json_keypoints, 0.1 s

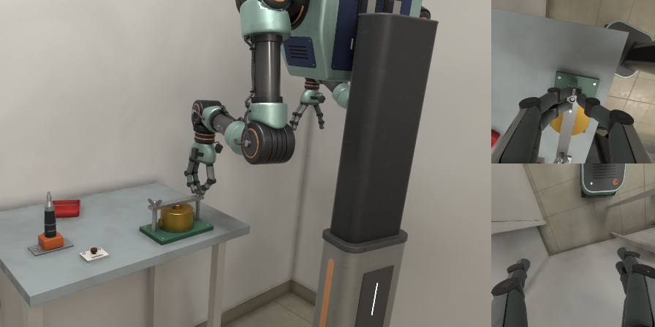R 538 -320 1103, 0 0 -100, 0 100 0, 126, tips 0 -75 146, 12 74 147, -12 74 147. L 325 248 966, 7 2 -100, -94 -35 -7, 6, tips 0 14 145, 12 -8 146, -12 -10 146. Base. Camera -773 777 1380, 82 -51 -26, -51 -86 8
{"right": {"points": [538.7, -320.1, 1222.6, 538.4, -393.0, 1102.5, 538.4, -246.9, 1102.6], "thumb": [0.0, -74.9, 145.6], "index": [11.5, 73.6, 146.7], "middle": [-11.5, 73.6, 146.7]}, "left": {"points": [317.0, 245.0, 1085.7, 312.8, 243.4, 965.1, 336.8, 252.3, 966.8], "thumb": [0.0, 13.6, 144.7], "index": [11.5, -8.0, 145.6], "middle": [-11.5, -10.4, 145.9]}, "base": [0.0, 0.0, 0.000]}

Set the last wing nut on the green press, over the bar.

{"right": {"points": [538.8, -320.2, 1222.5, 538.5, -393.1, 1102.4, 538.4, -247.0, 1102.6]}, "left": {"points": [316.3, 246.7, 1084.5, 315.1, 246.2, 964.1, 334.7, 250.0, 965.5], "thumb": [0.0, 4.1, 140.7], "index": [11.5, -2.0, 142.9], "middle": [-11.5, -1.0, 142.0]}}
